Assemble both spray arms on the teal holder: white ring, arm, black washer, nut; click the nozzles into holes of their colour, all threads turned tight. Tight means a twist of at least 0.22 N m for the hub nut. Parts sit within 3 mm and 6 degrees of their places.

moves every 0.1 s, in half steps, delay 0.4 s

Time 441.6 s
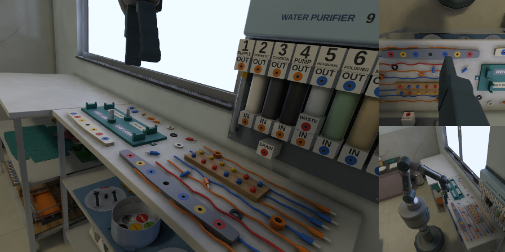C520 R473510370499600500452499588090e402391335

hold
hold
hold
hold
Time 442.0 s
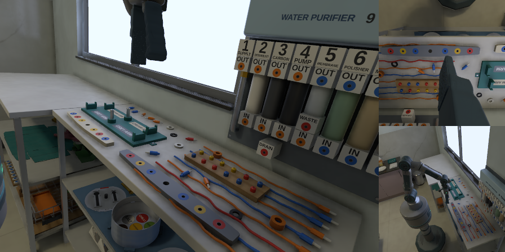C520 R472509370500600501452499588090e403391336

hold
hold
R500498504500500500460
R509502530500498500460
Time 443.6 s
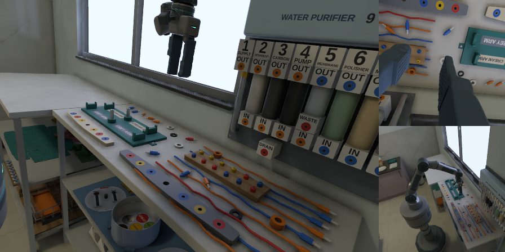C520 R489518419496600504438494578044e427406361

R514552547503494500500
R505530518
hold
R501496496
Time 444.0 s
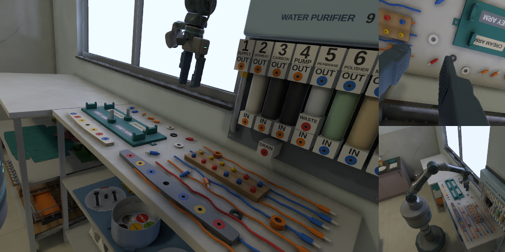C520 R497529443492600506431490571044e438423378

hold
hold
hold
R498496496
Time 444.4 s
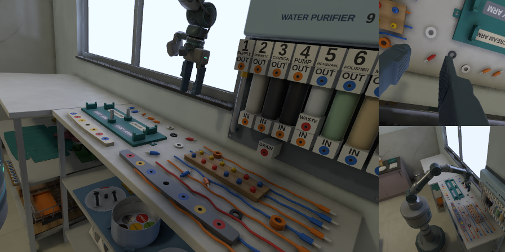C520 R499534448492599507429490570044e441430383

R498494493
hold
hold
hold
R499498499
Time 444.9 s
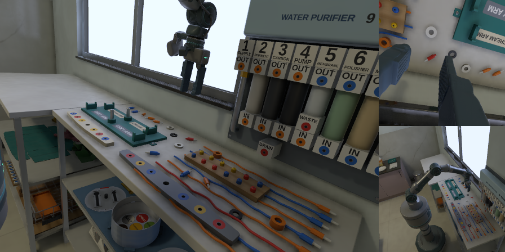C520 R499534448492599507429490570044e441430383

R499504499e504512501
R500514497e504524501
R498528496e504536501
R498538496e504546501
R499548499e506552503
R499548499e506552503
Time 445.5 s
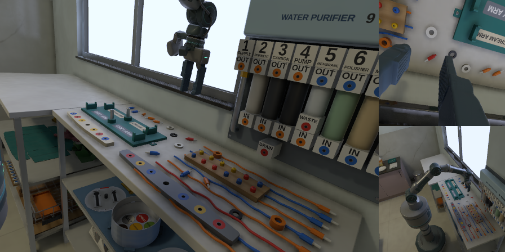C520 R499535448492599507429490570044e441430383

R500542497e504548501
R498538496e504546501
R498536496e504546501
R500536497e504546501
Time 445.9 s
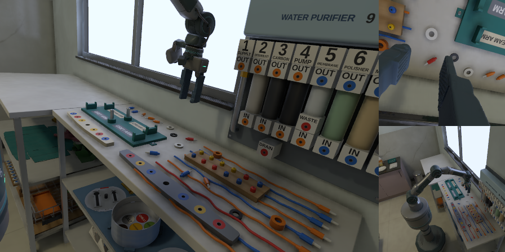C520 R499543447492599507429490570044e442438383

R500536497e504546501
R500536497e504546501
R497534497e501544501
R497536497e501546501
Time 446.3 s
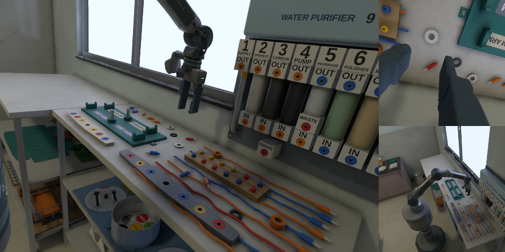C520 R499552447492599507429490570044e442447383

R499538499e504548501
R500538497e504548501
R500536497e504546501
R498538496e504546501
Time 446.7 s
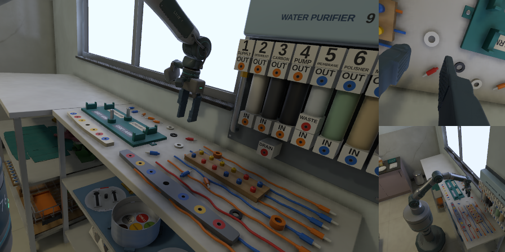C520 R499560447492599507429490570044e442455383

R499536499e504546501
R499536499e504546501
R500530497e503542500
R498520496e501536499
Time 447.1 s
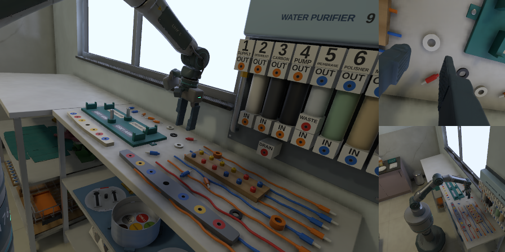C520 R499570447492599507429490570044e442465383

hold
R499498499
hold
hold
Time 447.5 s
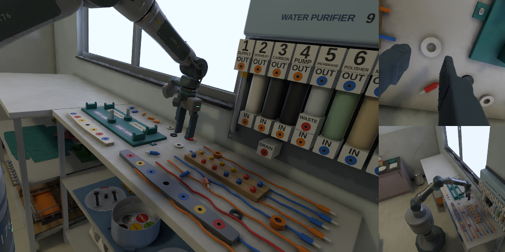C520 R499577447492599507429490570044e442473383

hold
R491510492501500499500
R485524486
R488536489
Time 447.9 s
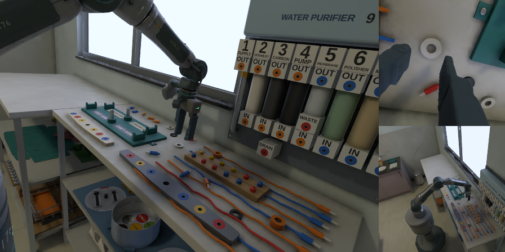C520 R499578447492599507429490570044e441473383

R496540496
R499536499
R498524496
R498510496
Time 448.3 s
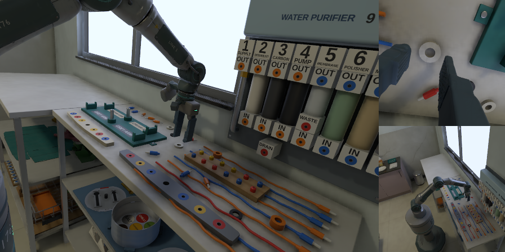C520 R497581446493599507429490570044e441473383

R500502497501500501476
hold
hold
hold
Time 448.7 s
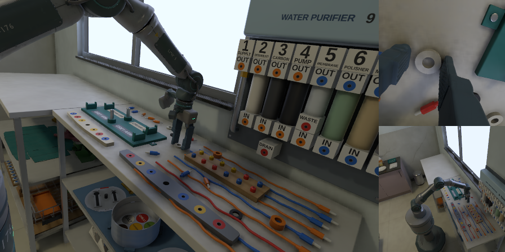C520 R497588446493599507429490570044e442475384

hold
hold
hold
hold
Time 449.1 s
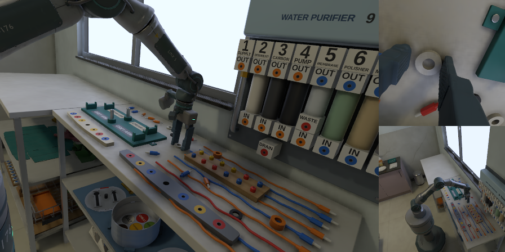C520 R497588446493599507429490570044e443476384

R499498499
R499484499
R496466499
R485446502
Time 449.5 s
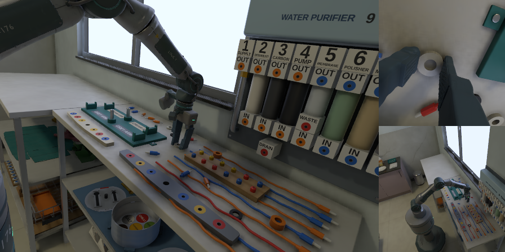C520 R497588446492599508429489570032e443476384

R466436507
R436434520
R406442528
R387456535
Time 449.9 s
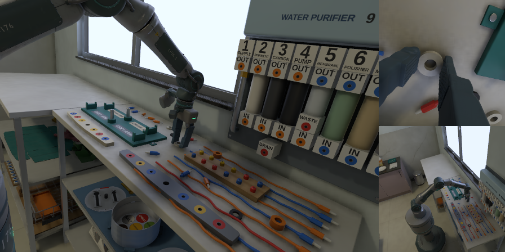C520 R497585446492599508429489570032e442474383

R381468538500500500500
R380478539
R380484539
R380488536
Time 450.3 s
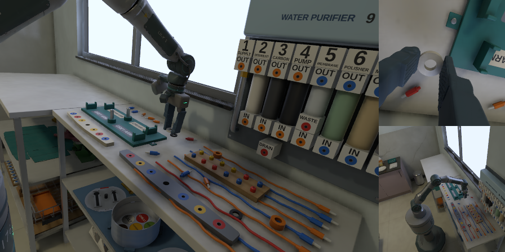C520 R482572451493599508429489570032e429463382

R380490536
R378494538
R378496538
R380500536501500501500
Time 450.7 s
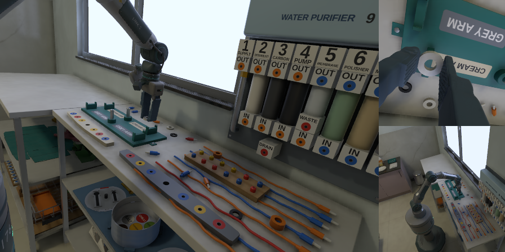C520 R457568459493600507429490570032e416457384

R385500536
R405500530
R432500521
R465500509
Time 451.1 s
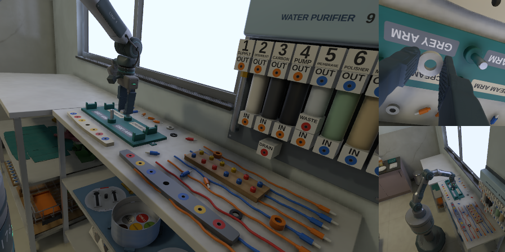C520 R435568466493600507429490570032e407455386

R489498500
hold
hold
R513498506
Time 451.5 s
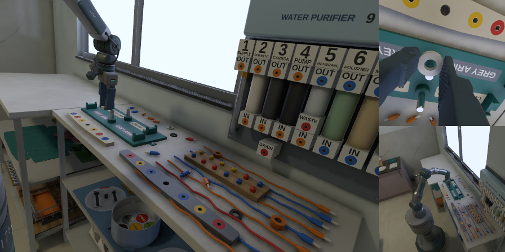C520 R415568473493599507430490570032e399455389

R528500517
R535502524
R532502521
R519502512
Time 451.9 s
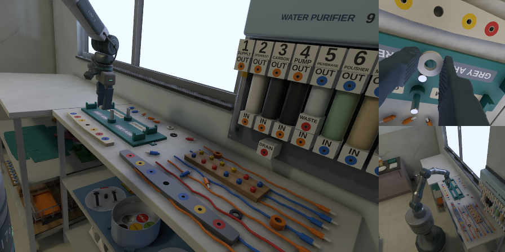C520 R413569473492599508430489570032e398455389

R506502503
R500508497
R498516496
R500524497
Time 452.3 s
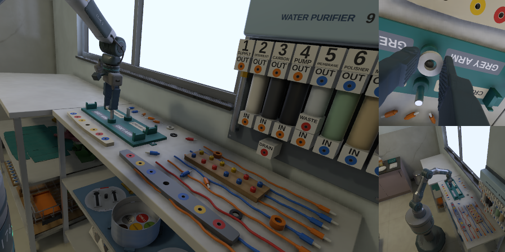C520 R419569478492599507430489570032e401459393

R500530497
R500532497
R498530496
R500522497
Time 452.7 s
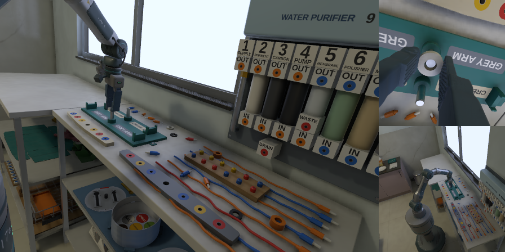C520 R420572479492599508430489570032e402461394

R500514497
hold
hold
hold
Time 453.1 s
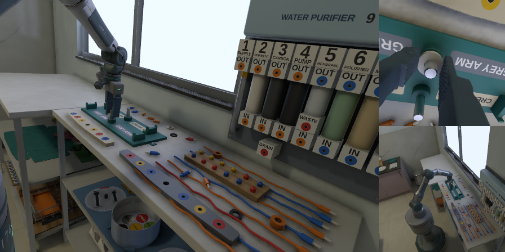C520 R420578479492599508430489570032e403463396

R500498497500500500512
hold
hold
hold
hold
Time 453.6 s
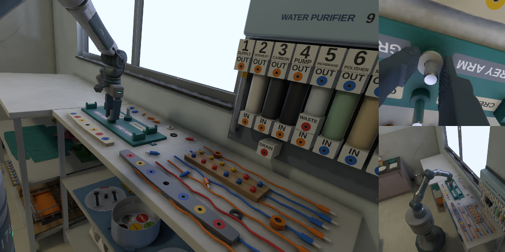C520 R420581479492599508430489570032e403464397

hold
R500482497
R500454497
R516430501503500497500
R544424508505498494500
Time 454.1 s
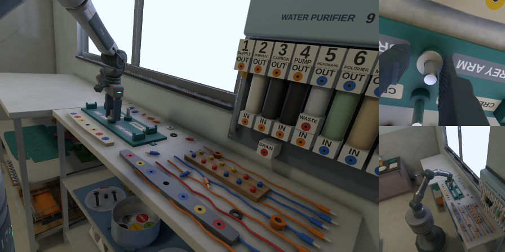C520 R420581479492599508430489570044e403464397

R582438517508496491500
R613462525512494490500
R627486528515492487500
R632498529517490485500
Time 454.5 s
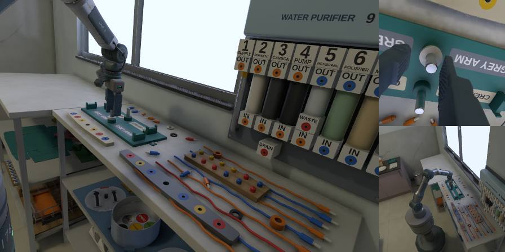C520 R421573479493599508430489570044e403461394

R630508530518492484500
R630516529519492485500
R627528531519492485500
R624536529517492486500
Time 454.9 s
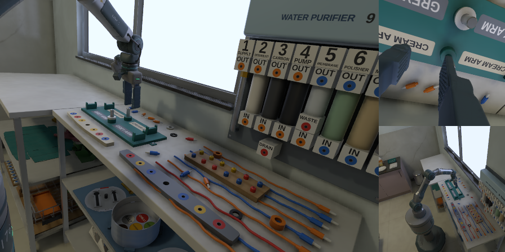C520 R446565485501598517425489565044e413464393

R602546523515494489500
R570548515512496492500
R536538508
R513518502
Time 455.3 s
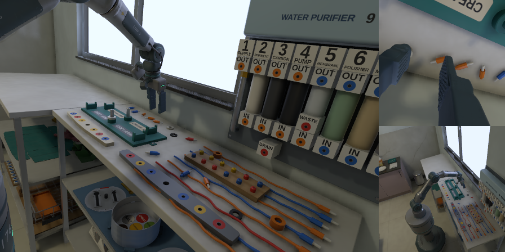C520 R473569492508595529420489559044e425474396

hold
hold
R497496497502500499500
hold
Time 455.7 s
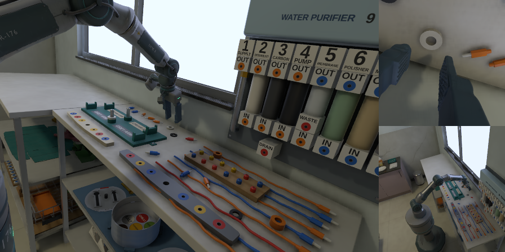C520 R486578495511593535418488556044e430481398

R497502497
R496510493
R495520491
R496526493
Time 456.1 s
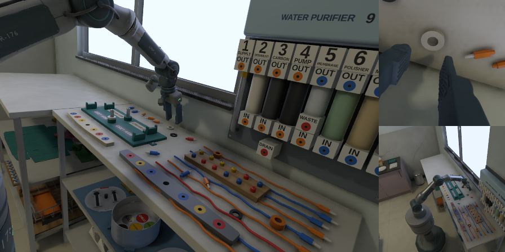C520 R486578495512593536418489556044e430480398

R498528494
R499524498
R499514498
hold
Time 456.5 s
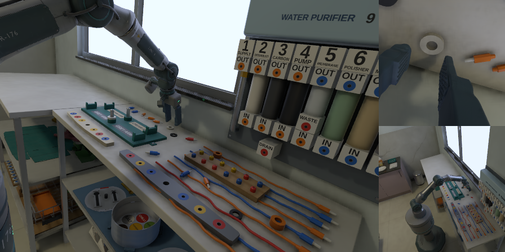C520 R485582494512592536418489556044e430481399

R499498496500500500476
hold
hold
hold
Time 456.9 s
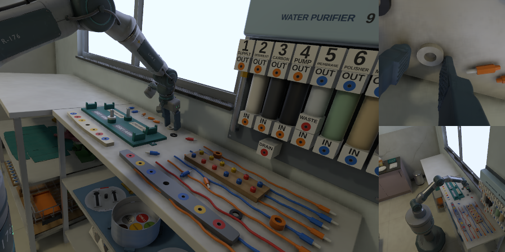C520 R485587494512592536418489556044e431483400

hold
hold
R499490498
R499474498
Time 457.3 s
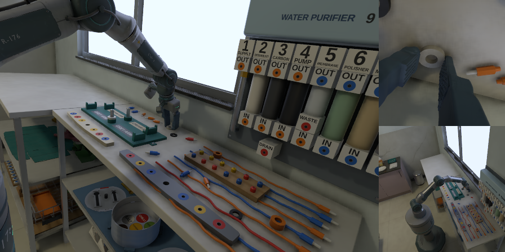C520 R485587494512593536418489556032e431483400

R495454497
R485436495500502500500
R458428492500506500500
R424430487500508500500
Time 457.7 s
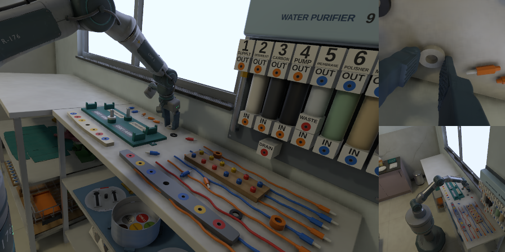C520 R485585494512593536418489556031e431482399

R396442484500508500500
R382458483500510500500
R377474480500512500500
R375484481499512501500
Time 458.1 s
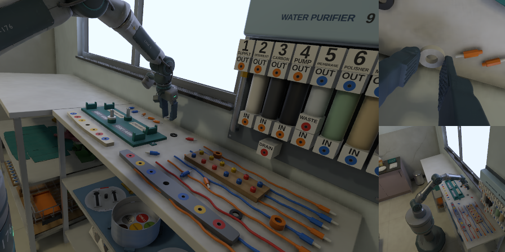C520 R480574493513592536420489559031e427476397

R378492481499510501500
R377498481499508501500
R391500482500506500500
R415500486500504500500
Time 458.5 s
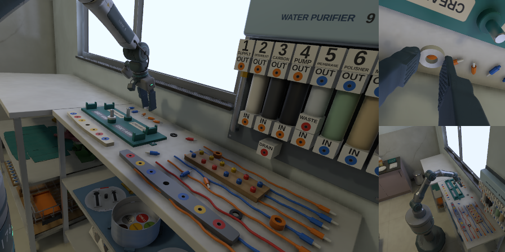C520 R452566489517592535425489566031e409459390

R448500490
R478500495500502503500
hold
hold
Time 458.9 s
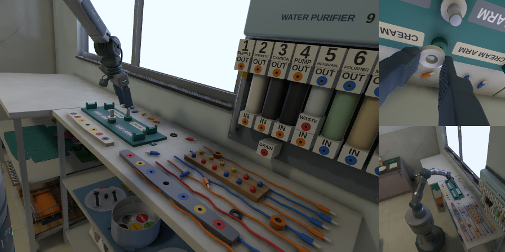C520 R430566486519592533429489569031e398454388

hold
R517498514
R534498532
R544502541
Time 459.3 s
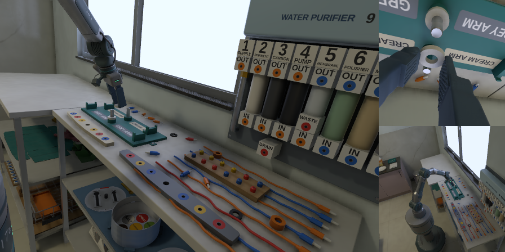C520 R427567486518593533430489570031e397454387

R540502537
R527500521
R508500506
R498500499
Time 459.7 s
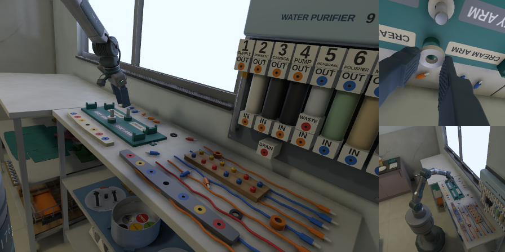C520 R433567491518593533430489570031e400458391

R497504498
R500510497
R500516497
R500524497
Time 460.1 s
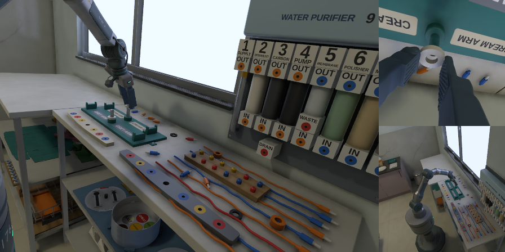C520 R436568494518593533429488570031e402460394

R500530497
R500532497
R498530496
R498522496
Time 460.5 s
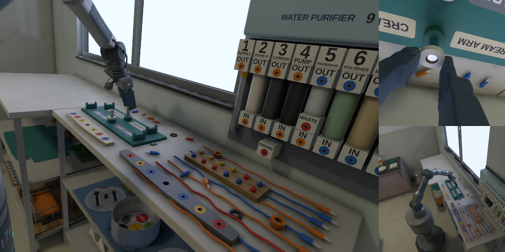C520 R436572495518593533429488570031e402462395

R500512497
hold
hold
hold
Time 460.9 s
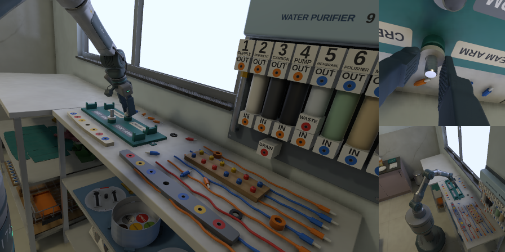C520 R436578494518593533429489570031e403464398

R500498497500500500513
hold
hold
hold
R500482497
